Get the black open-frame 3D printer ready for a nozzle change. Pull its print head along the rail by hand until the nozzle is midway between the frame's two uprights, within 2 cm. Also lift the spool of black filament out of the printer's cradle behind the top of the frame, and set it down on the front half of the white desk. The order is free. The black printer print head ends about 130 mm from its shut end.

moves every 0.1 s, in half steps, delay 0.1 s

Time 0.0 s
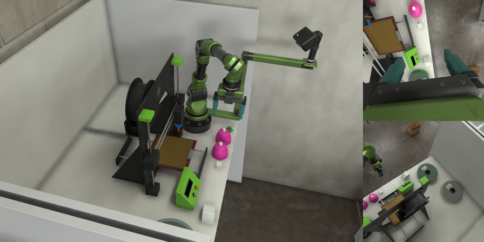C541 R547697490500600500596500473094e527660562

hold
R490490500496500502500
R472476497488500504500
R450458494480500505500
R434442496474500507496
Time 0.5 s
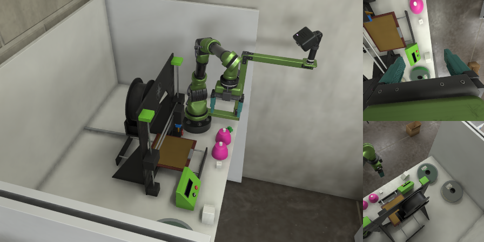C541 R543693490498600494596500473094e527660564

R426432495470500509500
R422428493468500509500
R420428493468500509500
R422428493468500511497
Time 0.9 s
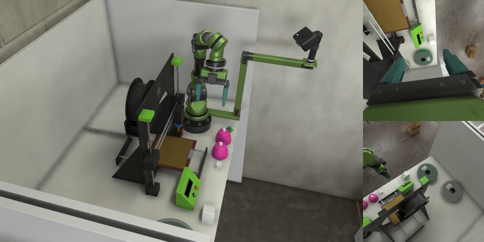C541 R526678488492595471596500473090e523658573

R420428493466500511500
R420428495466500509500
R416432497468500509500
R412438501468500511500
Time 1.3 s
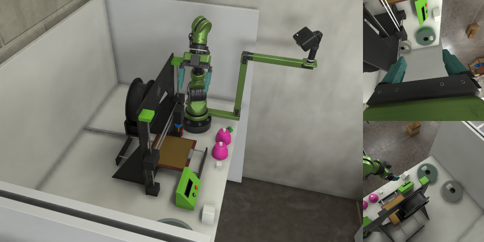C541 R508663487486584448596499473087e521658581

R406450505468500511500
R402464509468500509497
R400476513468500509500
R399488517470502509500
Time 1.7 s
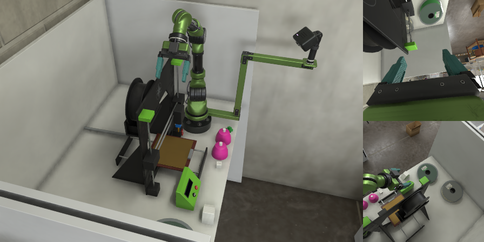C541 R487653488481568429596500473086e520658588

R399498517472502507500
R401506517474500507500
R419514515478500507500
R442520512484500505500e485506527
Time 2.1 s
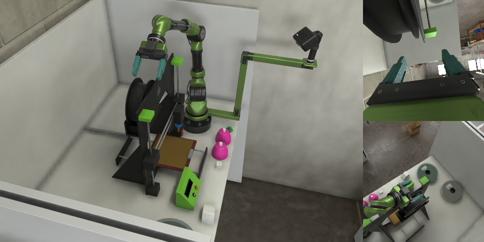C541 R466653492477551417596500473084e518659596

R466518507492502504500
R488508502
R498502500500500500500
hold
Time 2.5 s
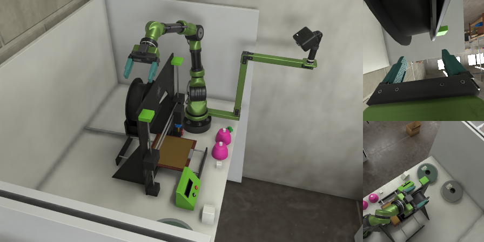C541 R460656493476545414596500473084e516660600

hold
R498508494494500502500
R492520488484500505500
R492530486478502505500
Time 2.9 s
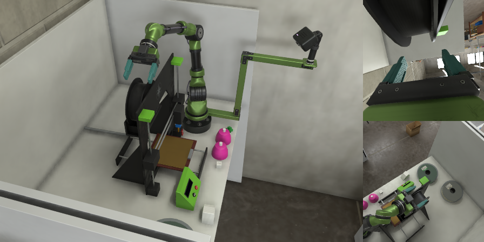C541 R459656492476544413596500473084e516660600

R494532488480502505500
R498530492484500505500
R498526496488500504500
R498516498492500502500
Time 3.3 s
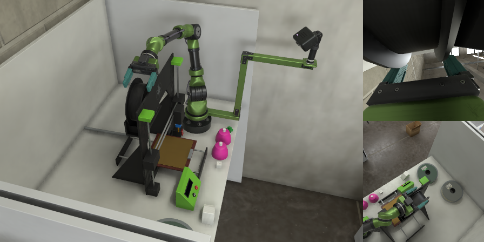C541 R458664490473528408596500472084e514662607

R500506498
hold
R500502500500500500463
hold
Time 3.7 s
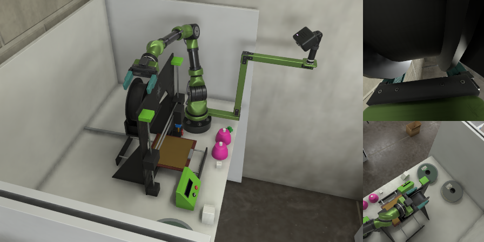C541 R458665489473526407596500472084e512663609

hold
hold
hold
hold
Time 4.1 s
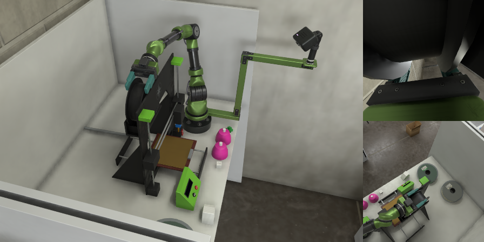C541 R458665489473526407596500472067e512663609

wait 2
R500474502
R500448502
R498420504
R500406504
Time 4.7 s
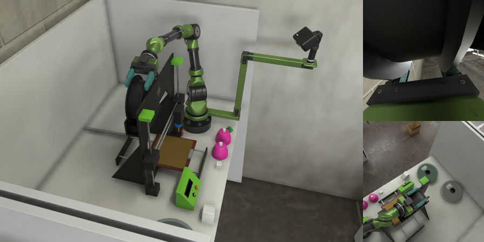C541 R458660490473526407596500472066e513662608

R498394504496500502500
R498388502492500502500
R498386502490500504500
R498384502492500504500
